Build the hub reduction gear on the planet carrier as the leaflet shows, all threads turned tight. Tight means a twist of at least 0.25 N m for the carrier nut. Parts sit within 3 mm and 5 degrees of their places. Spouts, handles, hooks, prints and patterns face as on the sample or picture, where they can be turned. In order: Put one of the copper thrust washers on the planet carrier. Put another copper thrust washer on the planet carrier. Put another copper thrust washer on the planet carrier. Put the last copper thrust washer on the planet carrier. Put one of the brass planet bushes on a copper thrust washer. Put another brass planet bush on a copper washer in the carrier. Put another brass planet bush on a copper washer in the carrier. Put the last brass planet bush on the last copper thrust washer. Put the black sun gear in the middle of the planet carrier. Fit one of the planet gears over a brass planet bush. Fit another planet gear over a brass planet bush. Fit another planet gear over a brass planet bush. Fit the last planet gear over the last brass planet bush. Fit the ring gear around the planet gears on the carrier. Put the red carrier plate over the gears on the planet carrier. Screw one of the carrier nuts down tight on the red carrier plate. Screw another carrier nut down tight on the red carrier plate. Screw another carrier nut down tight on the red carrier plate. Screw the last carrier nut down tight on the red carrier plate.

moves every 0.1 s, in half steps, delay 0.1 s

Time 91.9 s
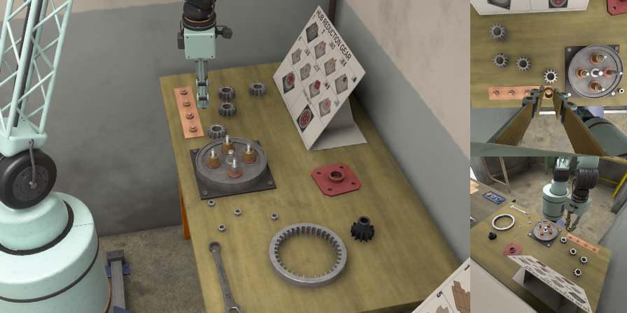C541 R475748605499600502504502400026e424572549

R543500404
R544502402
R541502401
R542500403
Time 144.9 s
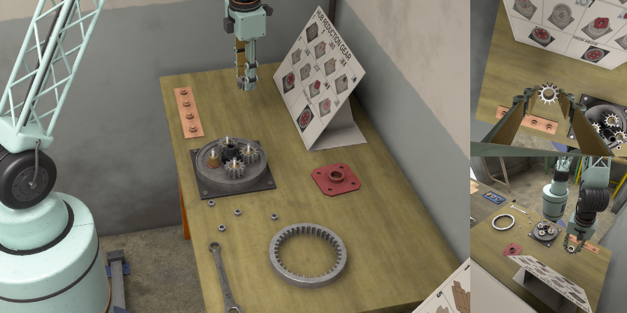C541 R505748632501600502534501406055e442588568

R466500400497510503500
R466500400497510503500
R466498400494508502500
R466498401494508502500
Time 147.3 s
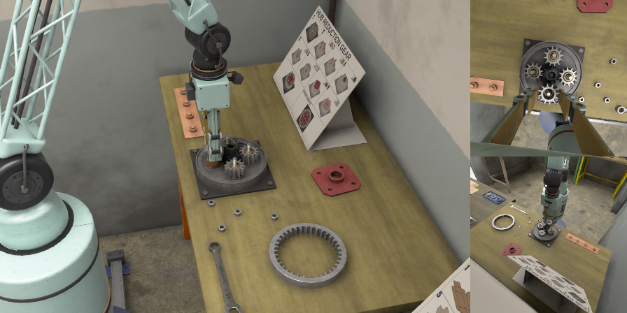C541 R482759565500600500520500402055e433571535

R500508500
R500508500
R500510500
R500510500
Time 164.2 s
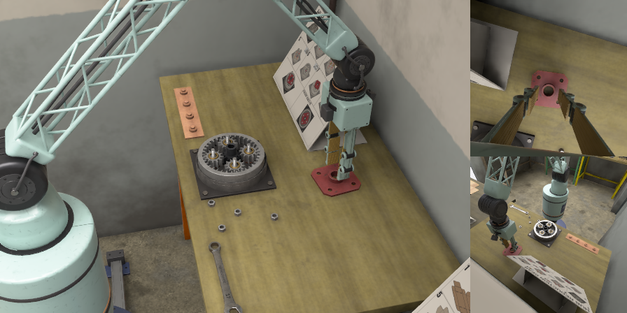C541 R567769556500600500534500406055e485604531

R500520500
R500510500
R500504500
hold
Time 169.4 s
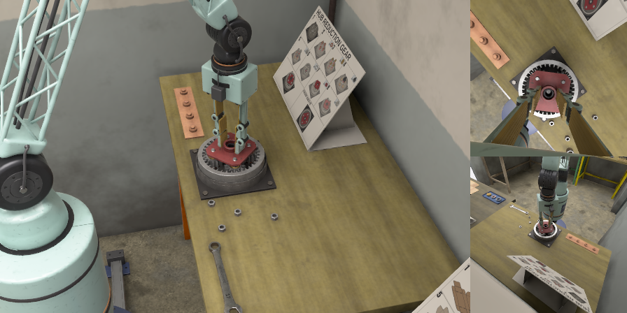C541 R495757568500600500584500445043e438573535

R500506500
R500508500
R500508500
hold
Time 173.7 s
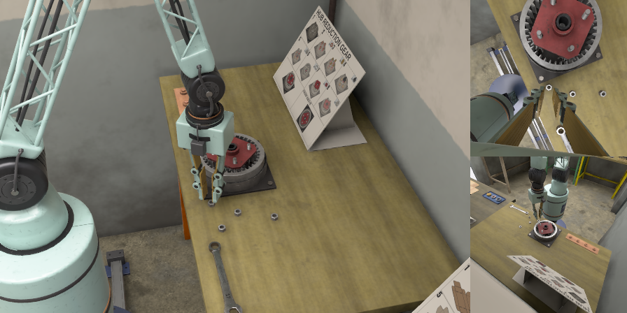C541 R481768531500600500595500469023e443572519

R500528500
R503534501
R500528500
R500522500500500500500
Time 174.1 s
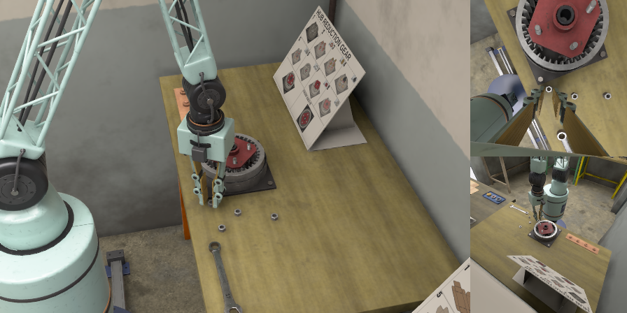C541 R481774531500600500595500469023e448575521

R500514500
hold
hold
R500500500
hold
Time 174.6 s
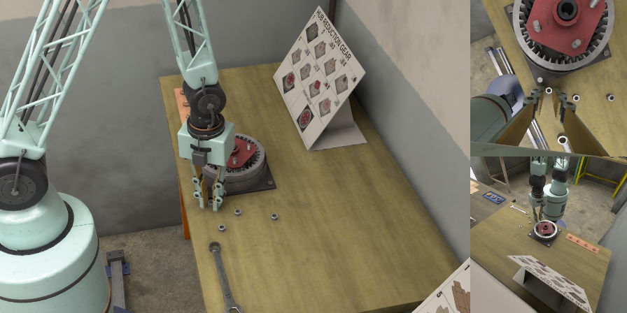C541 R481776531500600500595500469023e452578522

R500500500500500500489
hold
hold
hold
hold
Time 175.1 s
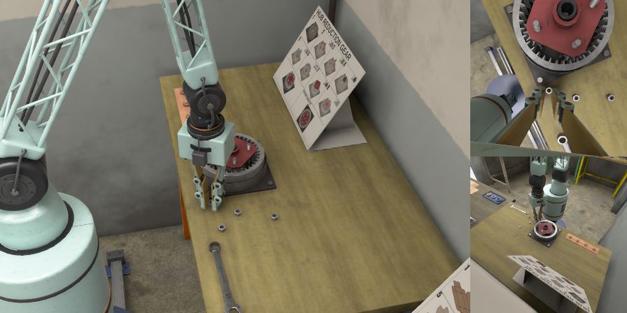C541 R481776531500600500595500469017e452578522

hold
R500500500500500500495
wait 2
R500490500
R500474500
R500450500500498500500
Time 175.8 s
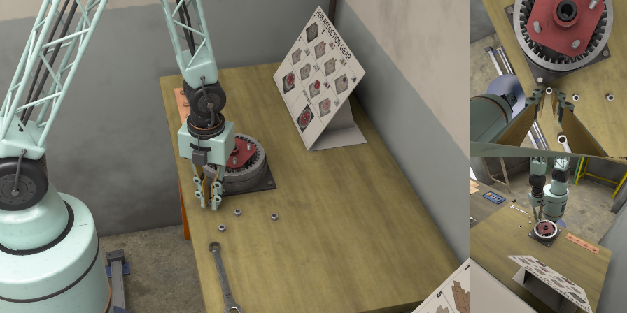C541 R481775531500600500595500469017e451577522

R499432503500494500500
R498416507500478500500
R501412519499460503500
R505428545499448503500
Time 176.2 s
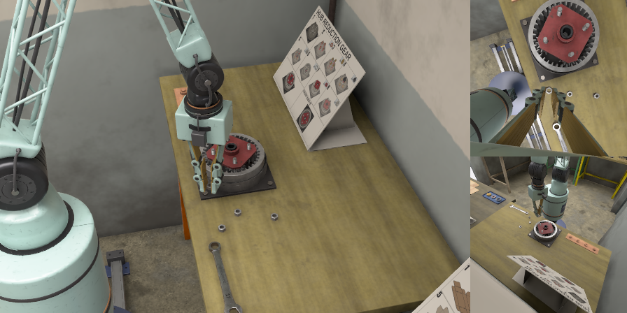C541 R481759532501600500598499480017e435569517

R507452574501438502500
R508478593501434502500
R508496598503436501500
R508508593505446502500
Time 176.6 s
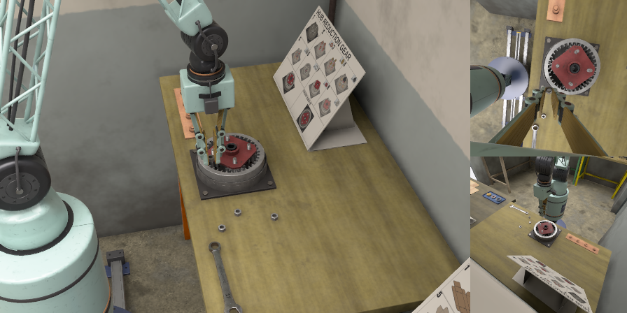C541 R482749548501600498597500526017e424565521

R505512580505460502500
R503522552504478500500
R502526527
R502518510506498500500
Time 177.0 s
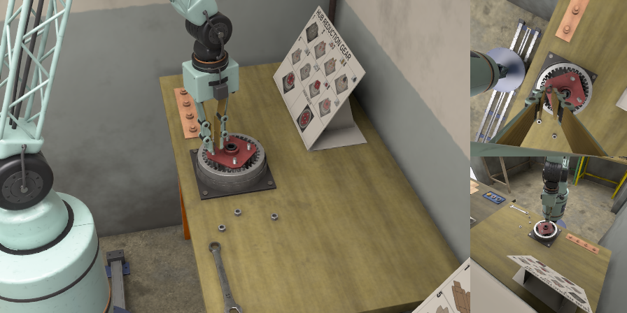C541 R483753563500600498587501549017e428568530

hold
hold
hold
hold
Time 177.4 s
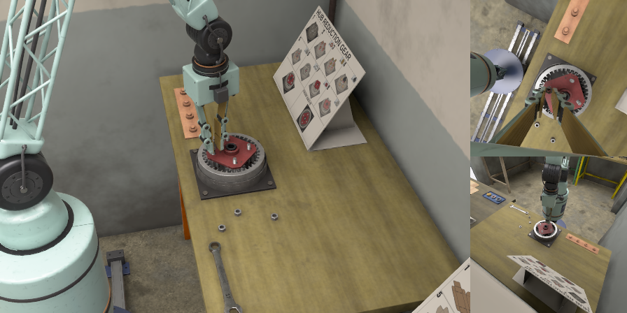C541 R483754563500600501587500550017e430569531

R500504500
R500508500
R500510500
R500508500
R500508500
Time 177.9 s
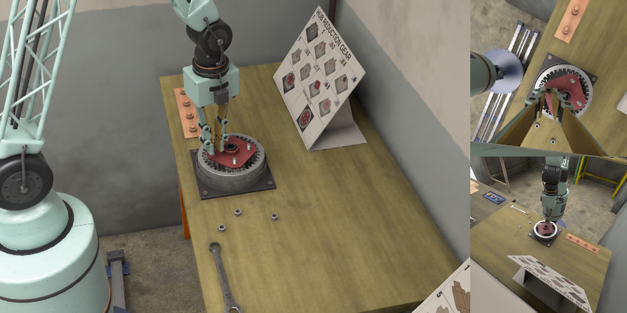C541 R483756563500600500587500550017e431570532

R498508501
R500510500
R500508500
R500506500
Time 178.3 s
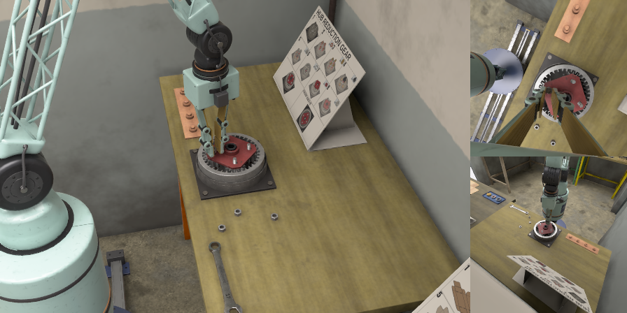C541 R483758563500600500587500550017e433571533

hold
hold
R497500499500524500500
R497500499500546500500
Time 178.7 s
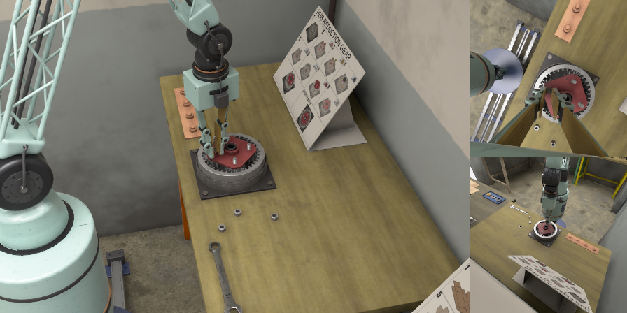C541 R483758563500600500587500550017e433571533

R497500499500552500500
R497500499500554500500
R496500500500554500500
R496500501500554500500
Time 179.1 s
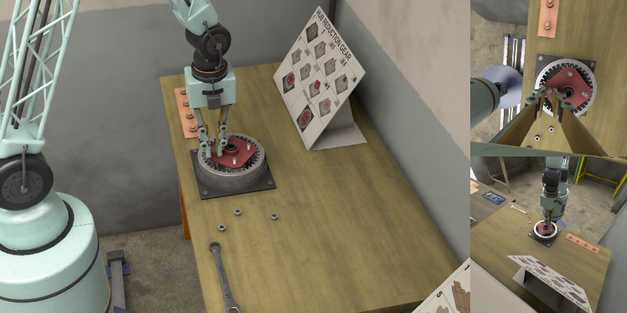C541 R482758563500600500599500513017e433571533

R496500501500552500500
R496500501500552500500
R496500501501554502500
R496500501501554502500
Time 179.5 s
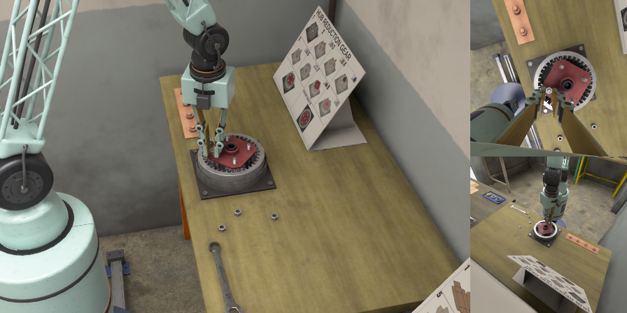C541 R482758563500600500596500473017e432570533

R496500501500552500500
R497500503501552502500
R497500503501554502500
R497500503501554502500
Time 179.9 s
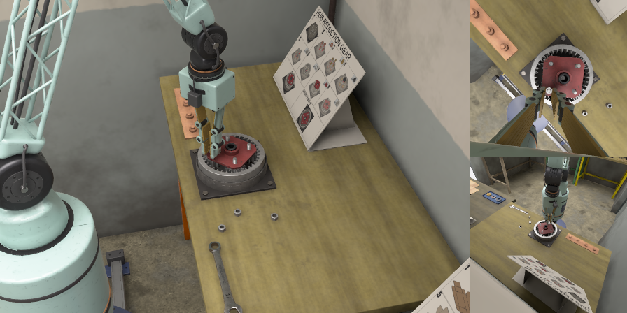C541 R481758564500600500577500436017e432570533

R499500503501554502500
R499500503501554502500
R499500503500554500500
R499500503502552499500
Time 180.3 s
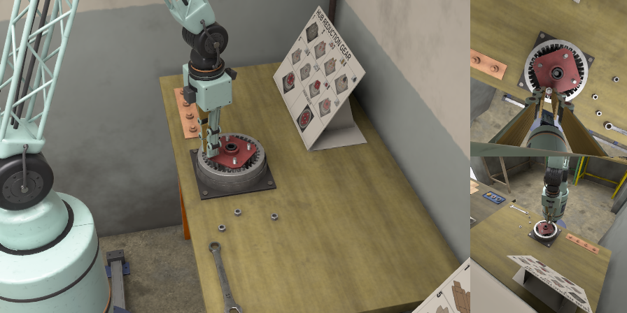C541 R480758564500600500544500410017e432571534

R500500504500552500500
R500500504500554500500
R500500504500554500500
R500500504502554499500
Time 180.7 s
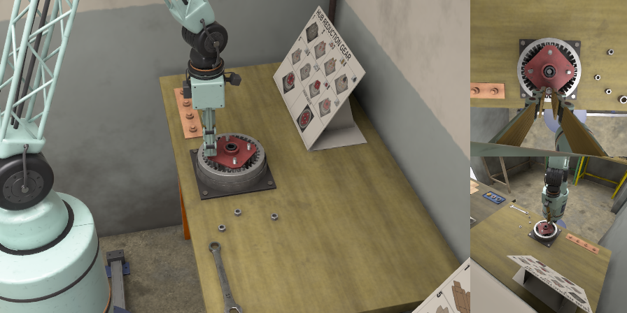C541 R480758565500600500504500400017e432571534

R501500504502554499500
R501500504500552500500
R501500504500552500500
R501500504502554499500
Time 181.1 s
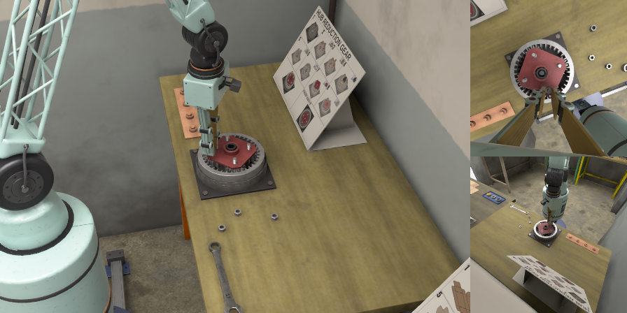C541 R480758566500600499463499407017e432571535

R501500504502554499500
R503500503502552499500
R503500503502552499500
R503500503500554500500
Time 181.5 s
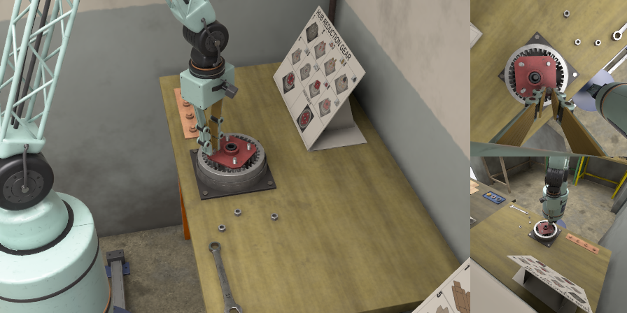C541 R481758567500600500429500430017e432571535

R503500503500554500500
R503500501502554499500
R503500501502552499500
R503500501500548500500
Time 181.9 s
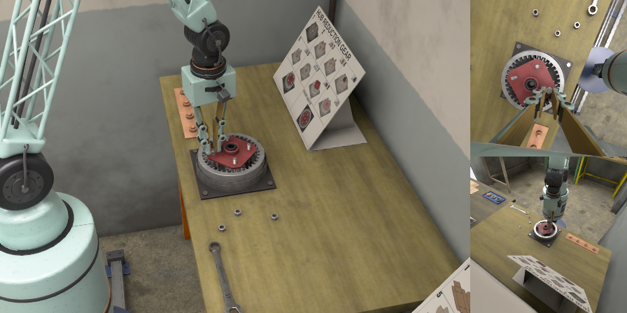C541 R481758567500600500406500465017e433571535

R503500501499530498500
R500500500500510500500
R500500500
hold
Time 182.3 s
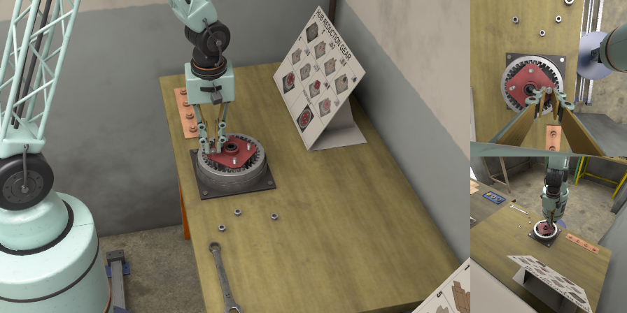C541 R482758567500600500401500488017e433571535

R500500500500500500510
R500500500500502500506
hold
hold
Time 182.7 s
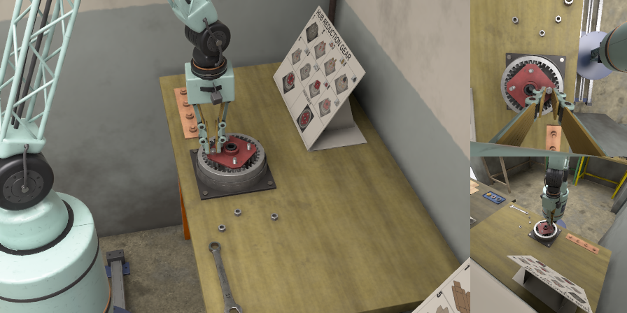C541 R482758567500600500401500488018e433571535

R500500500500494500500
R498500501500464500500
R496500500500434500500
R495500498500420500500
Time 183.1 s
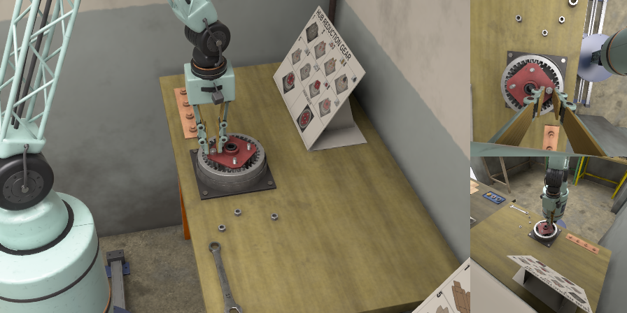C541 R482758567500600500403500477023e433571535

R496500495500418500500
R496500495500420500500
R496500495500422500500
R497500497500424500500
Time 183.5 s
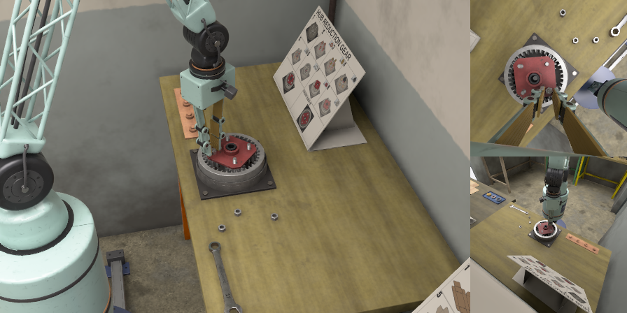C541 R481758566500600500434500425023e432571535

R499500496500424500500
R498500494499422498500
R500500494499422498500
R500500494498424501500
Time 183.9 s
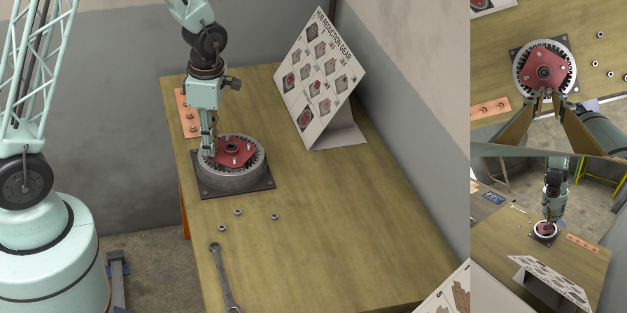C541 R480758565500600500488500401023e432571534

R502500495498424501500
R502500495500422500500
R502500495500422500500
R503500497500424500500
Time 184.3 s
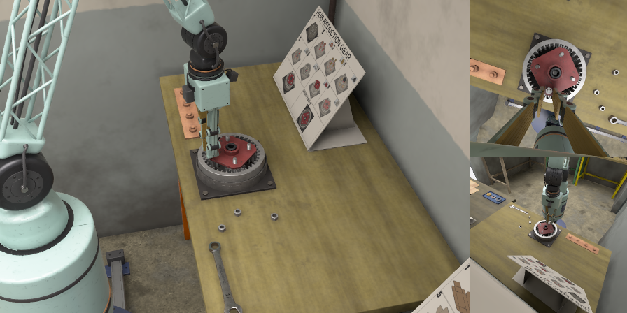C541 R480758564500600500546500411023e432571534

R503500497500424500500
R505500496500424500500
R506500498500422500500
R504500500500422500500
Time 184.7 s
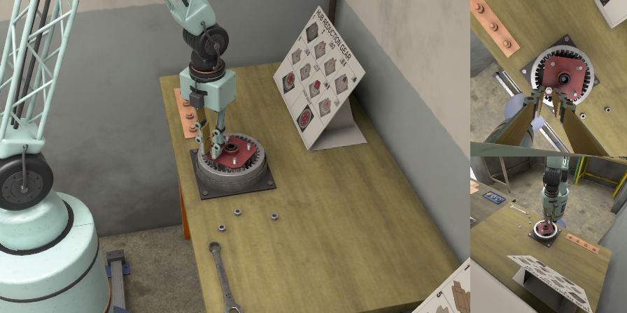C541 R481758563500600500588500452023e432571533

R505500502499422498500
R503500503499432498500
R501500502500464500500
hold
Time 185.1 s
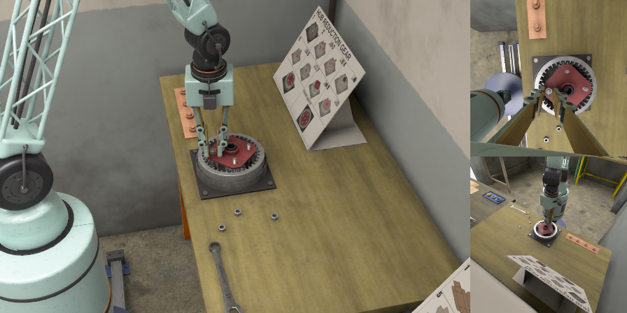C541 R482758564500600500600500508023e433571533

R500500500500500500500
hold
R500500500500500500490
hold
hold
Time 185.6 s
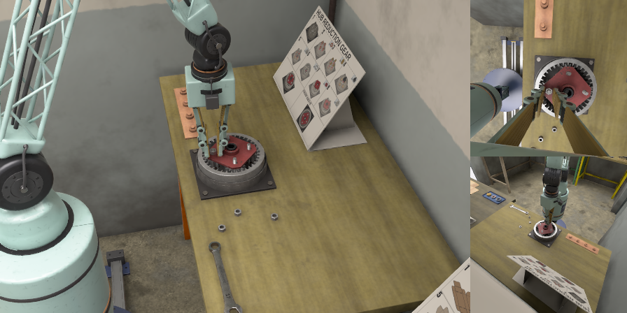C541 R482758564500600500599500512020e433571533

hold
hold
R500500500500502500495
R500500500500514500500
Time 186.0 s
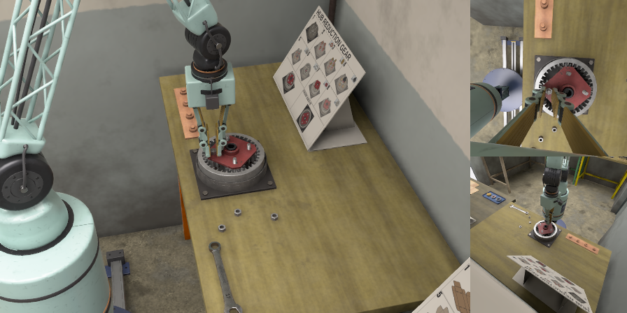C541 R482758564500600500599500512017e433571533

R498502501500542500500
R496502501500568500500
R496502501500576500500
R496502501500578500500
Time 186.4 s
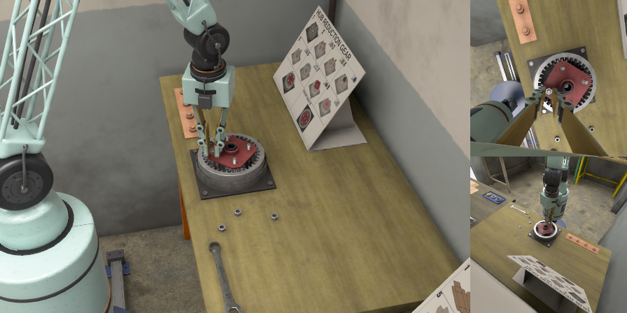C541 R482758564500600500597500475017e433571533

R497502503500578500500
R497502503500578500500
R499502503500578500500
R499502503500578500500
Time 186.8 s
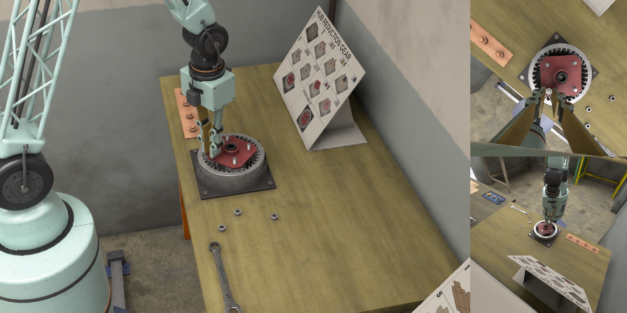C541 R481758564500600500566500425017e432571534

R500502504500578500500
R500502504500578500500
R500502504502576499500
R501502504502576499500
